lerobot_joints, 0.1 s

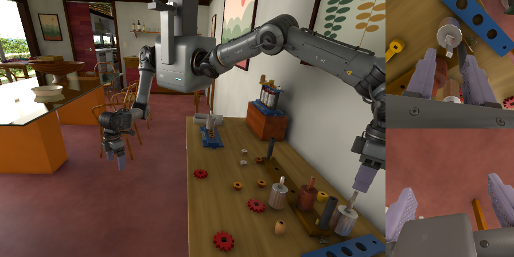R joints 21 -10 -40 84 21 -108 20, 461 43 783, 0 0 -100, 0 -100 0, 94. L joints 143 59 107 54 41 56 45, 191 865 987, 0 0 -100, 100 -1 0, 35. Torso joints 376. Base. Camera 800 815 1303, -68 -61 -40, -68 73 4
{"right_j1.pos": 21.0, "right_j2.pos": -9.8, "right_j3.pos": -39.6, "right_j4.pos": 84.3, "right_j5.pos": 20.7, "right_j6.pos": -107.5, "right_j7.pos": 20.5, "right_grip.pos": 100, "left_j1.pos": 143.3, "left_j2.pos": 58.6, "left_j3.pos": 107.2, "left_j4.pos": 54.0, "left_j5.pos": 41.1, "left_j6.pos": 55.8, "left_j7.pos": 44.8, "left_grip.pos": 38, "t1.pos": 375.8, "forward.pos": 0.0, "left.pos": 0.0, "turn_left.pos": 0.0}

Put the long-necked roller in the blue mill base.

{"right_j1.pos": 21.0, "right_j2.pos": -9.8, "right_j3.pos": -39.7, "right_j4.pos": 84.2, "right_j5.pos": 20.7, "right_j6.pos": -107.5, "right_j7.pos": 20.5, "right_grip.pos": 100, "left_j1.pos": 142.8, "left_j2.pos": 58.9, "left_j3.pos": 107.8, "left_j4.pos": 53.8, "left_j5.pos": 40.5, "left_j6.pos": 55.3, "left_j7.pos": 45.1, "left_grip.pos": 38, "t1.pos": 375.9, "forward.pos": 0.0, "left.pos": -0.3, "turn_left.pos": 0.0}
